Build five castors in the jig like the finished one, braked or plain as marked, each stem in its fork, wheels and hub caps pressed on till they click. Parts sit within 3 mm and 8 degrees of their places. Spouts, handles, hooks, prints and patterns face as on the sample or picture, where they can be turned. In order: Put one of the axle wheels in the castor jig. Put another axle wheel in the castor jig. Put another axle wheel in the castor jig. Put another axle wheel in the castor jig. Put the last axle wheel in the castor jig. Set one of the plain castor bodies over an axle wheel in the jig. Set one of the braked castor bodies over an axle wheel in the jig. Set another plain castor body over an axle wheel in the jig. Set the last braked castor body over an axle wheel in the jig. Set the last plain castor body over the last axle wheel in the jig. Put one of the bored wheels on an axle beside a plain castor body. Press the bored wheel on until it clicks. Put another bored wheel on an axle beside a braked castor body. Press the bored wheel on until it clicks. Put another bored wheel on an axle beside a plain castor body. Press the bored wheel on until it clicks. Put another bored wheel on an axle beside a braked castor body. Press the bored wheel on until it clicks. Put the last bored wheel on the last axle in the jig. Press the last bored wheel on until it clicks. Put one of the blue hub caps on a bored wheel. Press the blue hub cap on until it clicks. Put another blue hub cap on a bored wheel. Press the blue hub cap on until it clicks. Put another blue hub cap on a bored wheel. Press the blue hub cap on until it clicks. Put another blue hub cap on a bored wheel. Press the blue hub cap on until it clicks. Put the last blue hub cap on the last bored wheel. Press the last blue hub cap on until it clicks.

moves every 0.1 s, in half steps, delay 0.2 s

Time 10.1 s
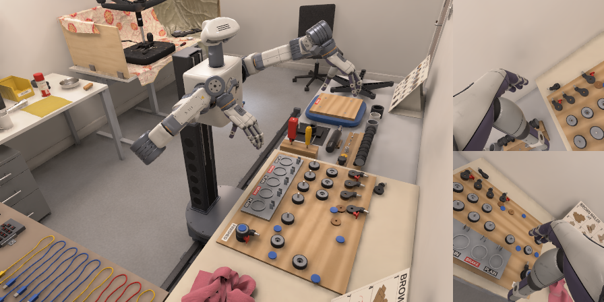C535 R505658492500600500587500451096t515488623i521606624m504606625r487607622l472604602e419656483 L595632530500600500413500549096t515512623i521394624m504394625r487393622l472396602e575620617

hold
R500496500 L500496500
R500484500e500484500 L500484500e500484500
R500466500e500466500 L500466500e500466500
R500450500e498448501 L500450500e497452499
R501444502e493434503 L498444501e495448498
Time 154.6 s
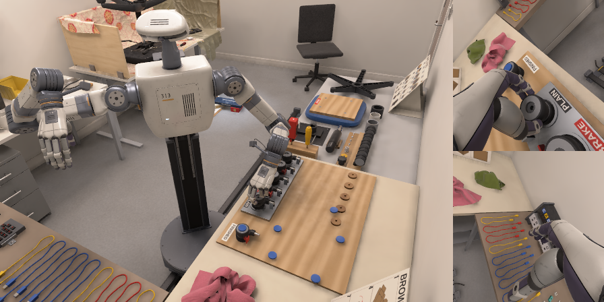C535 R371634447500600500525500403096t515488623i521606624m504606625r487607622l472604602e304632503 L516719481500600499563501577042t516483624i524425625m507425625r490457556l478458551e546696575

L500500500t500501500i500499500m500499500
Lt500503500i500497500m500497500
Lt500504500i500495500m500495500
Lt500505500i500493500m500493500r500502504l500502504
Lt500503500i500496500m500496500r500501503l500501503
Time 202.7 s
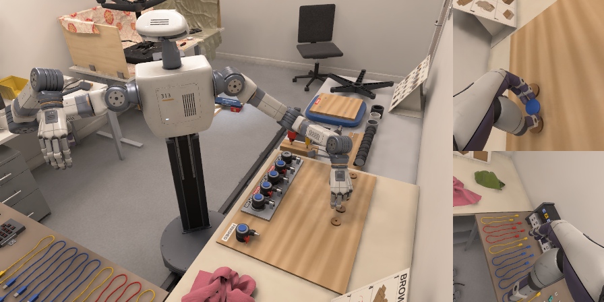C535 R371634447500600500525500403096t515488623i521606624m504606625r487607622l472604602e304632503 L588720474508600501517497598024t515472624i524433626m506434625r490460560l479460554e559684570

L455492611500506504500t501491498i500505499m500505499r500499498l500499498
L453500617501508504500t501490497i500506498r500499498
L453502617501508504500m500506498
L453502617501506504500r499499499l500500499
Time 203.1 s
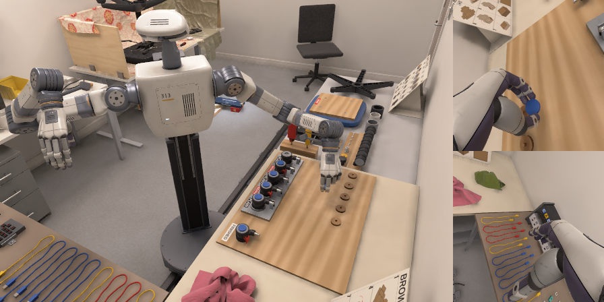C535 R371634447500600500525500403096t515488623i521606624m504606625r487607622l472604602e305633503 L580714491506600500521499598024t515472624i524433626m506434625r490459558l478459552e554684586

L453502619501506504500i499505499r499498499
L454502616501506504500t501489497
L454502616501506504500
L453502619500506504500
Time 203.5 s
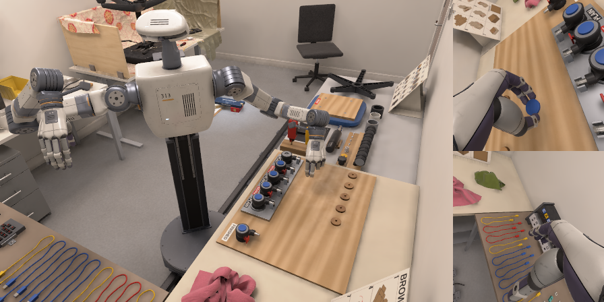C535 R371634447500600500525500403096t515488623i521606624m504606625r487607622l472604602e305633503 L571714513504600500526499597023t515473624i524434625m507435625r490458556l478458551e540686604

L454502616500508504500
L456502609501506504500
L462500598501506504500e411494536
L471500571e428514508
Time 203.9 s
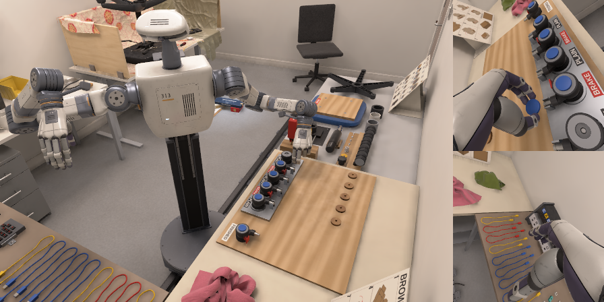C535 R371634447500600500525500403096t515488623i521606624m504606625r487607622l472604602e305632503 L562714536502600499530500595023t515472624i524433625m507435625r490457556l478458551e521683619

L481502546e452516497
L491502521501502502500
hold
hold
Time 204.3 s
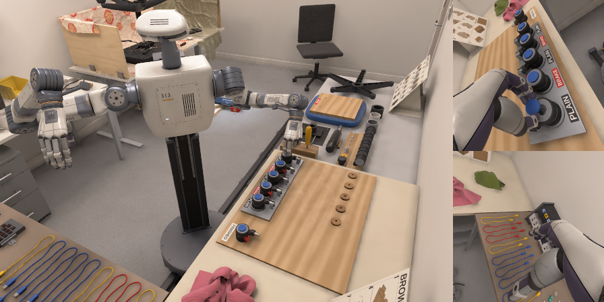C535 R370634447500600500525500403096t515488623i521606624m504606625r487607622l472604602e304632503 L556714551501600499532500595023t515472624i524433625m507435625r490457556l478458551e506684623

hold
hold
L500504500503500501500
L498510501
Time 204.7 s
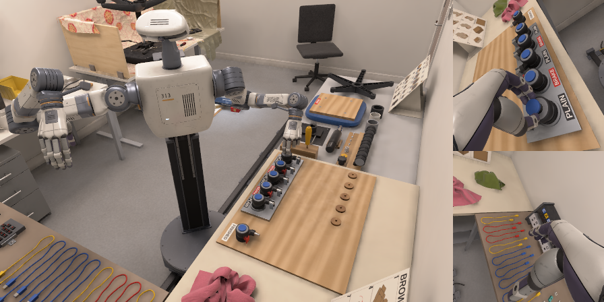C535 R371634447500600500525500403096t515488623i521606624m504606625r487607622l472604602e304632503 L555714552500600499533501594023t515472624i524433625m507435625r490457556l478458551e506684623

L498514501501500502500
L500514500
L500510500
L500506500t501492499i499504499m500504499
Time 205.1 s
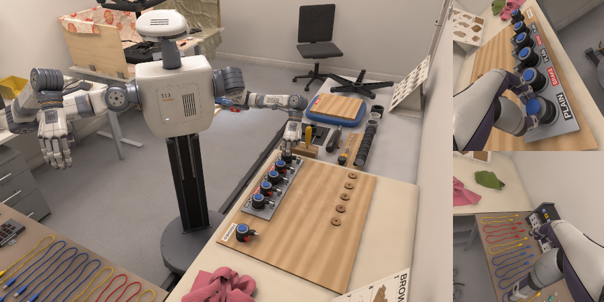C535 R371634447500600500525500403096t515488623i521606624m504606625r487607622l472604602e304632503 L555716552499600500533500594023t515472624i524433625m507435625r490457556l478458551e506684623

Lt500497500i500501500m500501500
L500500500t500501500i500499500m500499500
Lt500503500i500497500m500497500
Li500497500m500497500
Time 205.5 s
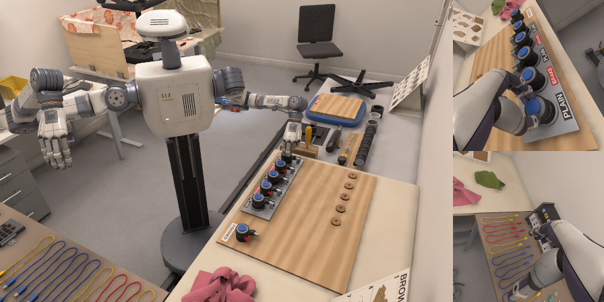C535 R370634447500600500525500403096t515488623i521606624m504606625r487607622l472604602e304632503 L555717552499600500533500594024t515473624i524433625m507435625r490457556l478458551e505684623

hold
L500498500
Lm500499500
L500496500m500498500r500501501l500501501
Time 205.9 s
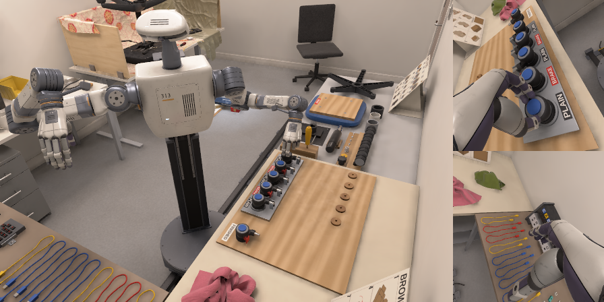C535 R371634447500600500525500403096t515488623i521606624m504606625r487607622l472604602e304632503 L555717552499600500533500594029t515476624i524430625m507432625r490457556l478458551e505684623

L500490500r500501502
L500486500499500498500t500495500i499505500m500505500r500503510l501502509
L497488499m500505500
L497492497i500506500m500505500
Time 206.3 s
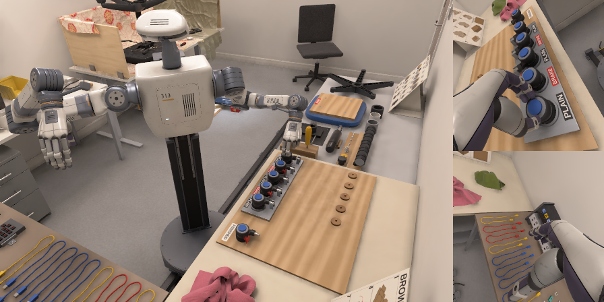C535 R371634447500600500525500403096t515488623i521606624m504606625r487607622l472604602e304632503 L555715552499600500533500594030t515476624i524430625m507430625r490458557l478459552e506684623

L497496499t500496500i500505500m500505500l500500502
Lt500496500i500505500m500505500
Li500506500m500505500
L500502500t500496500i500506500m500505500
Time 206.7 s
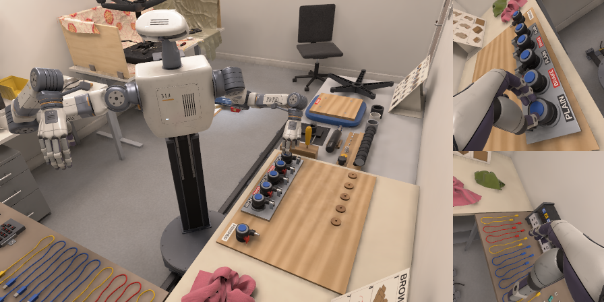C535 R370634447500600500525500403096t515488623i521606624m504606625r487607622l472604602e304632503 L555714552500600500533500594017t515470624i524437626m507437625r490460566l479461560e506684623

L500504500t500496500i500506500m500505500
L500506500t500496500i500506500m500505500
L500510500t500496500i500506500m500505500
L501516502t499496500m500505500
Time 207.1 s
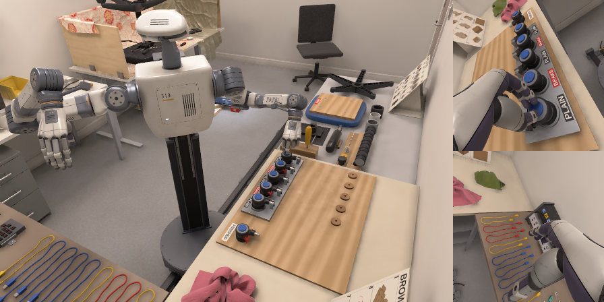C535 R370634447500600500525500403096t515488623i521606624m504606625r487607622l472604602e304632503 L555714552500600500533500594006t516465624i524444626m507444625r490460566l478461560e505684623

L501522504t499496500
L502532506t499495500
L503538507t500496499i500501499
L503540507t501491497i499505498m499504498r500500499l501500499
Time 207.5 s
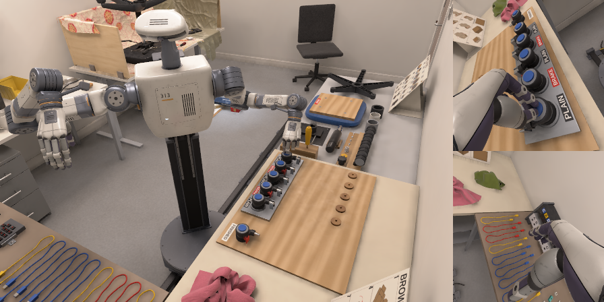C535 R370634447500600500525500403096t515488623i521606624m504606625r487607622l472604602e305632503 L554715552500600499533501594000t515463625i524449626m507449625r490460566l478461560e505684623

L504542505t502483493i498509496m499507496r500500497l501500497
Lt502478491i497511495m499509495
Lr500500497l501500497
Lr500500497l501500498
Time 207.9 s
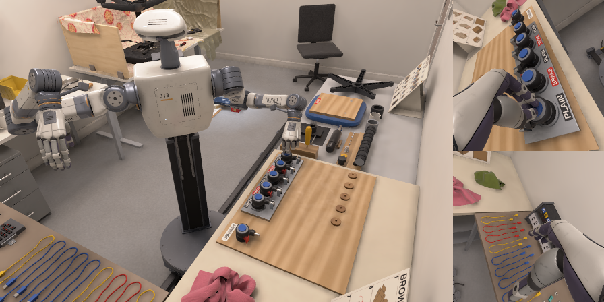C535 R369634447501600500525500403096t515488623i521606624m504606625r487607622l472604602e305633503 L554716552501600499533501594000t515459624i524450625m506452624r490460564l479461558e505684623

L506538510l501500498
L505530509r500500497l500500498
L504520505
L504510505r500499497l500500498
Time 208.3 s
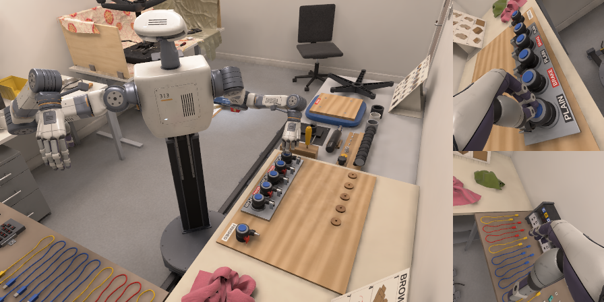C535 R369634447500600500525500403096t515488623i521606624m504606625r487607622l472604602e305633503 L554716552500600499533501594000t515458623i524450625m506453624r490460561l479461555e505684623

L503500503t502483493i497508497m499506497r500500498
L503486503t501493497i499501499m500498499r500500501l501500500
L501470502t500510500i502486501m500485501l501501502
L499444498t499522501i502481501m501476502r500500505l500500505
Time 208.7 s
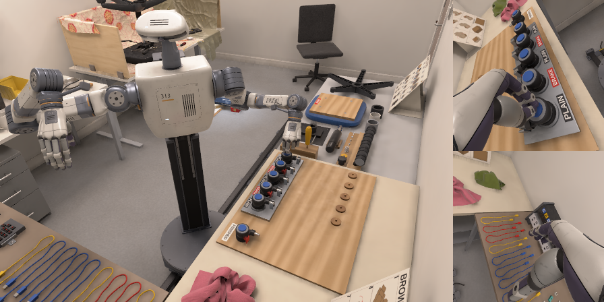C535 R370634447500600500525500403096t515488623i521606624m504606625r487607622l472604602e304632503 L555715552499600500533500594000t516457623i523450625m506452624r490460558l479461553e505684623

L499424498t499523502i500480501m501478502
L500412500i499487499m499487500r500500503l500500503
L503412503i499493499m499495500r500500502l500500502
L517424517r500500502l500500502
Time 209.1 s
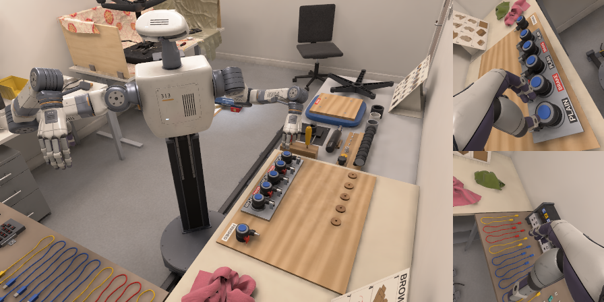C535 R370634447500600500525500403096t515488623i521606624m504606625r487607622l472604602e304632503 L555704552500600500533500594032t515477624i524430626m507429626r490460563l479461557e509681625

L534438532r500500502
L548464546
L553486550
L544498543
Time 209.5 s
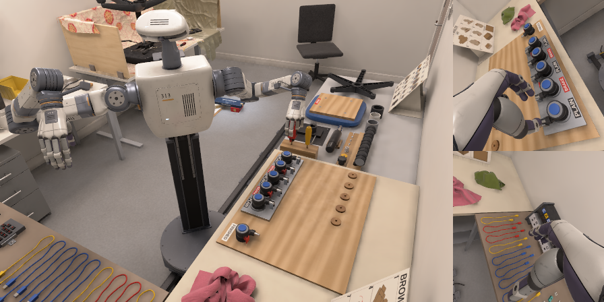C535 R370634447500600500525500403096t515488623i521606624m504606625r487607622l472604602e304632503 L559690556500600500533500594040t515481625i524426625m506426626r490460565l478461560e516676627

L530500529
L514502514
hold
hold
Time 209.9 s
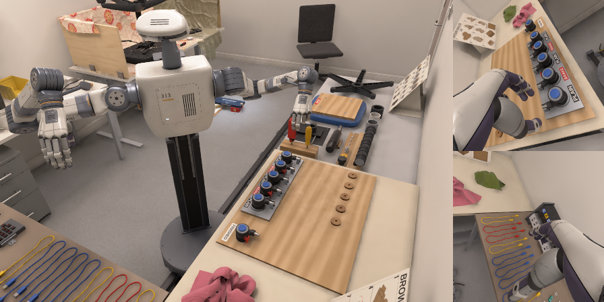C535 R371634447500600500525500403096t515488623i521606624m504606625r487607622l472604602e304632503 L566689563500600500533501594040t515481625i524425625m506426626r490460566l478461560e518674628

L500500500
hold
hold
hold
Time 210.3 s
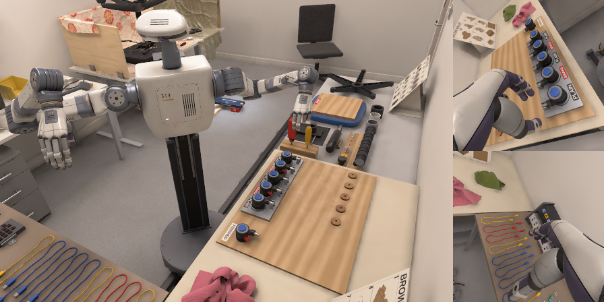C535 R371634447500600500525500403096t515488623i521606624m504606625r487607622l472604602e304632503 L567689564500600500533500594040t515481625i524425625m506426626r490460566l478461560e518673628

hold
hold
hold
hold
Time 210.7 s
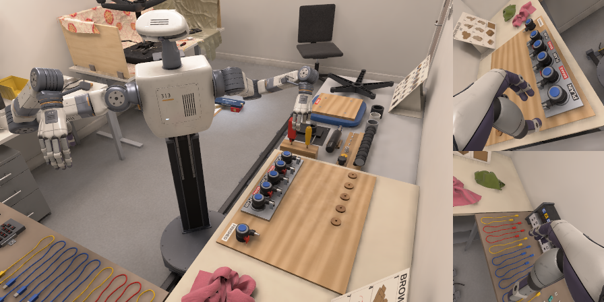C535 R370634447500600500525500403096t515488623i521606624m504606625r487607622l472604602e304632503 L567689564500600500533500594040t515481625i524425625m506426626r490460566l478461560e518673628

done
